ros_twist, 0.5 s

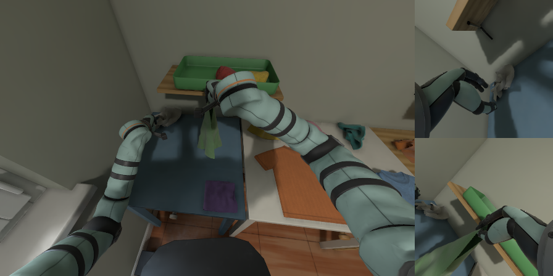R 539 -35 1084, 40 8 -91, 90 15 41, 0, tips 14 39 102, 20 45 105, 4 44 104. L 611 213 902, 37 5 -93, -92 -13 -38, 35, tips 13 -16 105, 18 -63 105, 3 -63 105. Base. Head -3 41. Camera 149 -4 1354, 65 -4 -76, -5 -100 1

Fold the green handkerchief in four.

right_twist: {linear: {x: -0.006, y: -0.007, z: 0.052}, angular: {x: -0.01, y: 0.00, z: -0.08}}
right_gripper: {position: 0.000}
right_thumb: {thumb_x: 0.000, thumb_y: 0.000, thumb_z: 0.000}
right_index: {index_x: 0.000, index_y: 0.000, index_z: 0.000}
right_middle: {middle_x: 0.000, middle_y: 0.000, middle_z: 0.000}
left_twist: {linear: {x: 0.000, y: 0.000, z: 0.000}, angular: {x: 0.00, y: 0.00, z: 0.00}}
left_gripper: {position: 0.035}
left_thumb: {thumb_x: 0.000, thumb_y: 0.000, thumb_z: 0.000}
left_index: {index_x: 0.000, index_y: 0.000, index_z: 0.000}
left_middle: {middle_x: 0.000, middle_y: 0.000, middle_z: 0.000}
cmd_vel: {linear: {x: 0.000, y: 0.000}, angular: {z: 0.000}}
head: {pan: 0.00, tilt: 0.00}
